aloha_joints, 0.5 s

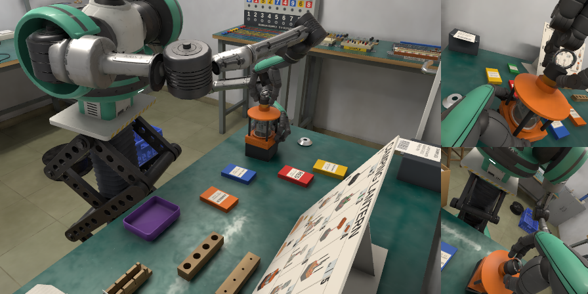R joints 94 -1 -79 56 118 -104 -97, 443 88 182, 0 0 -100, -94 34 0, 29, tips 15 25 124, 24 68 125, 7 69 125, -10 41 56, -22 41 51. L joints 7 26 -3 110 80 -66 12, 446 103 60, -23 -81 -53, -96 28 0, 70, tips 15 -6 125, 22 -91 127, 6 -91 125, -10 -43 56, -22 -42 51. Torso joints 236. Base. Camera 615 -797 561, -28 81 -52, 95 32 -1
[0.117, 0.455, -0.049, 1.912, 1.390, -1.146, 0.202, 0.73, 0.015, -0.006, 0.125, 0.022, -0.091, 0.127, 0.006, -0.091, 0.125, -0.010, -0.043, 0.056, -0.022, -0.042, 0.051, 1.647, -0.016, -1.385, 0.978, 2.063, -1.819, -1.695, 0.30, 0.015, 0.025, 0.124, 0.024, 0.068, 0.125, 0.007, 0.069, 0.125, -0.010, 0.041, 0.056, -0.022, 0.041, 0.051, 0.236, 0.000, 0.000, 0.000]

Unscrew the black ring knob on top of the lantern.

[0.115, 0.455, -0.047, 1.912, 1.393, -1.146, 0.198, 0.58, 0.016, -0.031, 0.124, 0.021, -0.079, 0.127, 0.007, -0.078, 0.124, -0.010, -0.043, 0.056, -0.021, -0.041, 0.052, 1.608, 0.275, -1.371, 1.403, 1.987, -1.367, -1.009, 0.33, 0.015, 0.024, 0.124, 0.023, 0.070, 0.125, 0.007, 0.070, 0.125, -0.010, 0.040, 0.062, -0.021, 0.040, 0.058, 0.236, 0.000, 0.000, 0.000]
